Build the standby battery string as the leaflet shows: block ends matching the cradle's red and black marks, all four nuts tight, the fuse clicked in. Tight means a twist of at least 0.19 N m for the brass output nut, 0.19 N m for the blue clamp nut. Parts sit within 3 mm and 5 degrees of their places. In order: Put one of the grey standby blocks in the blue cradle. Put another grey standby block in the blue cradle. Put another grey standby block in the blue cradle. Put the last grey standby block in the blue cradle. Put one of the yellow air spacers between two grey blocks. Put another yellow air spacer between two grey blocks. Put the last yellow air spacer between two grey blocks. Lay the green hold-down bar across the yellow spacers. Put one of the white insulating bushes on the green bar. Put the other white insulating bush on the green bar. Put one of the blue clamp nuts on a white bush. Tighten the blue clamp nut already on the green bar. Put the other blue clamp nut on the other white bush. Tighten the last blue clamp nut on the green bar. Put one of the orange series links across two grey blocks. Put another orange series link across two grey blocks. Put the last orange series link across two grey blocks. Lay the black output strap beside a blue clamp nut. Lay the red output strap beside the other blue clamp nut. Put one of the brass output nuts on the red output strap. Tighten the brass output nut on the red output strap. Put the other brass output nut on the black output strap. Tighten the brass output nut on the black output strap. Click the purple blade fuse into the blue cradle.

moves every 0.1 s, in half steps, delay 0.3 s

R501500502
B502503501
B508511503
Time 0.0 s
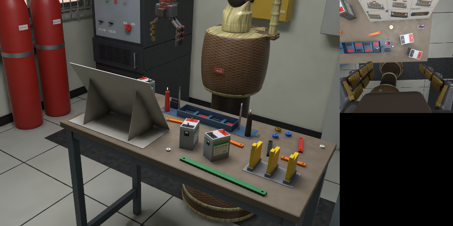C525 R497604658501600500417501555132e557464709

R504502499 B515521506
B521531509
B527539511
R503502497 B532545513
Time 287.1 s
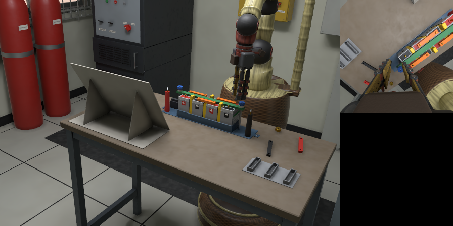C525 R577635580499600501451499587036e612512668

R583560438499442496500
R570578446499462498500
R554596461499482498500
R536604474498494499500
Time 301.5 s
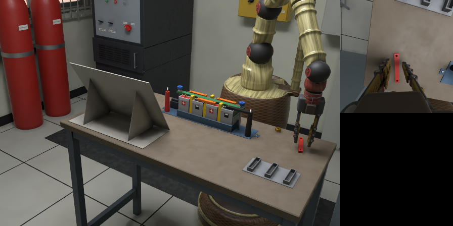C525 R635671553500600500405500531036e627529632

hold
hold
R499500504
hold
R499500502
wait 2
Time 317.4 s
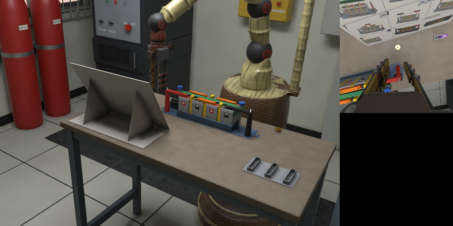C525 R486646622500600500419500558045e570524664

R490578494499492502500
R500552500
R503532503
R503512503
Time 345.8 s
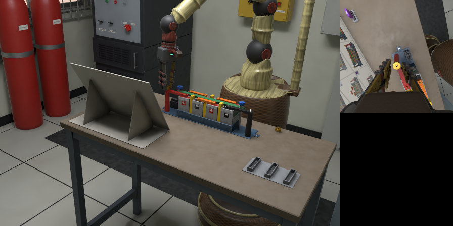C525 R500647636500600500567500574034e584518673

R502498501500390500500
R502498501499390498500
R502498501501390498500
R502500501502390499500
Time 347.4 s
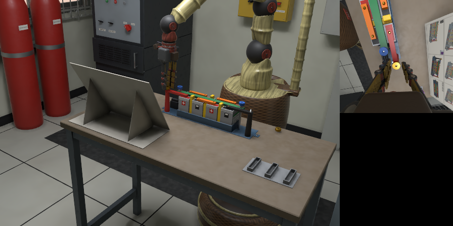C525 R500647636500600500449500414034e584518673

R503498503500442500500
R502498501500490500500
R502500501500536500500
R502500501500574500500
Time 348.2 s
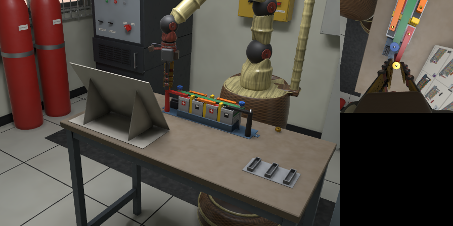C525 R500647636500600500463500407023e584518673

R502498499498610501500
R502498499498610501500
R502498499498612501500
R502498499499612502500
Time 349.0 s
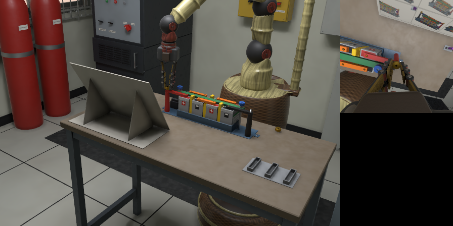C525 R500647636501600501411500546022e584518673

R500500500499610502500
R500500500499610504500
R500500500499612504500
R500500500499612502500
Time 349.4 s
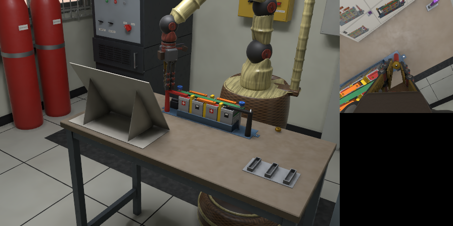C525 R500647636501600500474500597022e583518673

R501500502499610502500
R501500502499610502500
R501500502499610502500
R501500502499610504500
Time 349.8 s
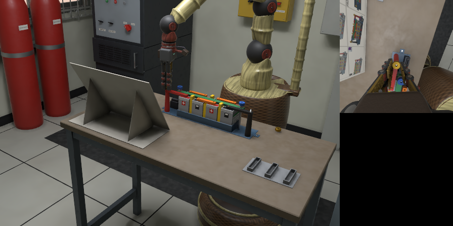C525 R500647636501600500554499584022e584518673

R501500502499610504500
R501500502499610502500
R501500502499612502500
R503500503499612502500
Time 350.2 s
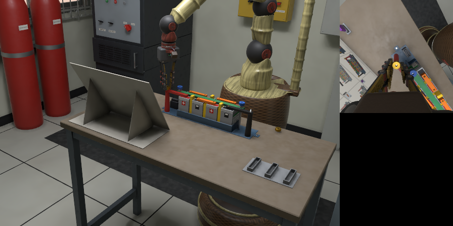C525 R500647636501600500599499516022e584518673

R503500503499606504512
R503500503501586502500
R502500501501562502500
R502500501501534502500
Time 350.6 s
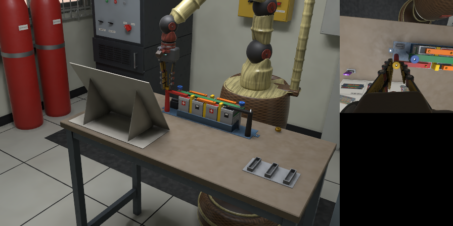C525 R500647636500600500579500438022e584518673

hold
R503498503500502500500
hold
R502498501
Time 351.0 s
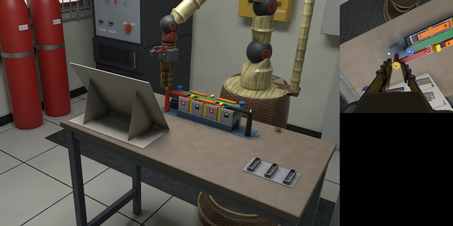C525 R500647636500600500557500418034e584518673

hold
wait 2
R505500503500476500500
R505500503500446500500
R503498503500418500500
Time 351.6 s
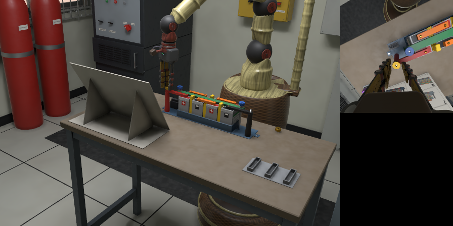C525 R500647636500600500557500418034e584518673

R502498501502396499500
R502498501502386499500
R502500501499386498500
R503498503499386498500
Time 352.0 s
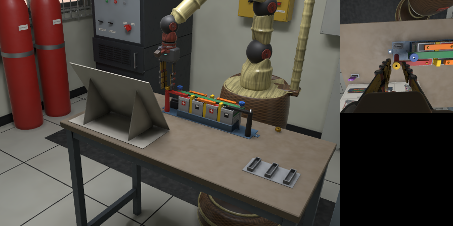C525 R500647636500600500593500462034e584518673

R502498501502384499500
R504498501502384499500
R502500501499384498500
R503500503499384498500
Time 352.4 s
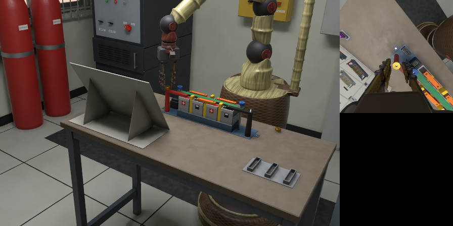C525 R500647636500600500589500546034e584518673

R503500503500384500500
R504498501500384500500
R502498501502386499500
R502498501502386499500
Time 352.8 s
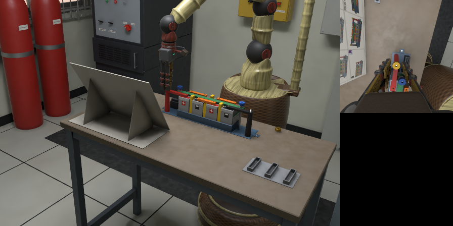C525 R500647636500600500521500598034e584518673

R502500501500384500500
R502500501500384500500
R503500503502384499500
R502498501502384499500
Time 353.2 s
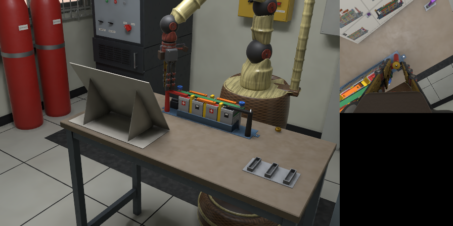C525 R500647636500600500439500579034e584518673

R502498501499384498500
R502500501499384498500
R502500501502390499466
R502500501502410499500
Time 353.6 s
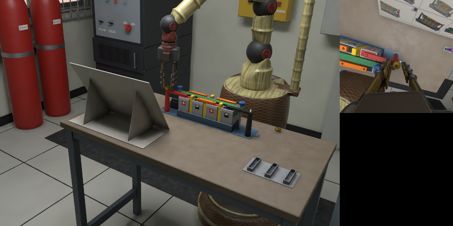C525 R500647636500600500400500504034e584518673

R505498503500434500500
R503500503500464500500
hold
hold
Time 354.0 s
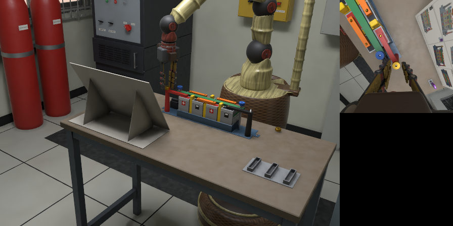C525 R500647636500600500420500440034e584518673

hold
hold
hold
R504498501498520501500
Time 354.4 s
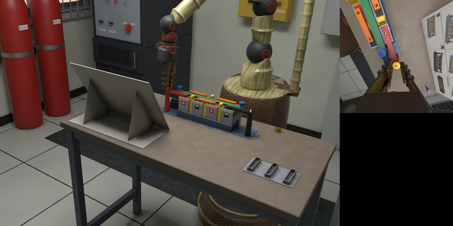C525 R500647636500600501423500436022e584518673

R504498501498544501500
R504498501498570501500
R504498501499590502500
R504498501499598502500
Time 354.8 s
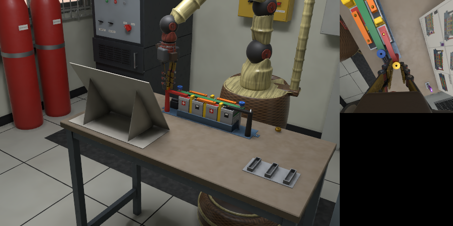C525 R500647636500600500414500449022e584518673

R504498501499600502500
R504498501499600502500
R504498501499600502500
R502498501499600502500
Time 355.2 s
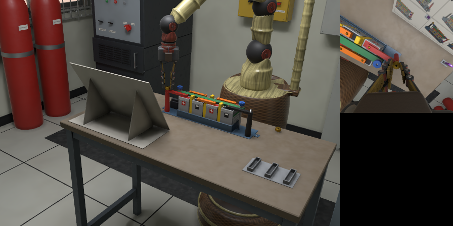C525 R500647636500600500401500517022e584518673

R502498501499598502500
R502498501499598502500
R502498501499600502500
R502498501499600502500
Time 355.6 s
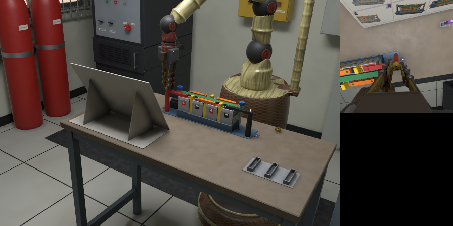C525 R500647636500600500439500579022e584518673

R502498501499598502500
R502498501499598502500
R502498501498600501500
R502498501498600501500
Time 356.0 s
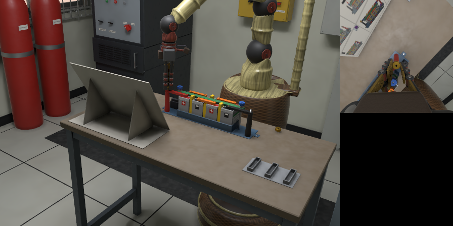C525 R500647636500600500509500600022e584518673

R502498501499596502500
R502498501499586502500
R502498501499572502500
R503498503498556501500
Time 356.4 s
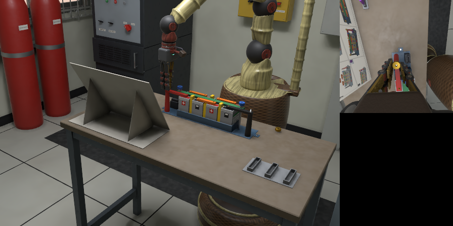C525 R500647636500600500574500568022e584518673

R503498503498540501500
R503498503500522500500
hold
hold
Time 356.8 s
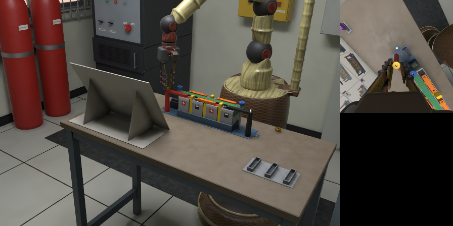C525 R500647636500600499594500533022e584518673

R503498503501504502513
hold
hold
R503498503500504500500
hold
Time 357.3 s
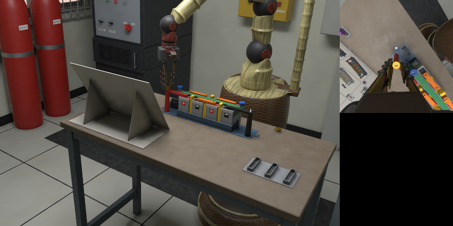C525 R500647636500600499595500530022e584518673

hold
hold
R502500501
hold
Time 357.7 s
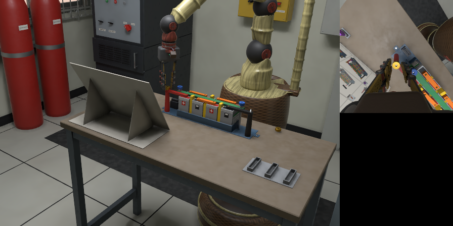C525 R500647636500600499596500529035e584518673

hold
R503486503
R504470501500500500510
R518448497500494500500
R539436490500484500500
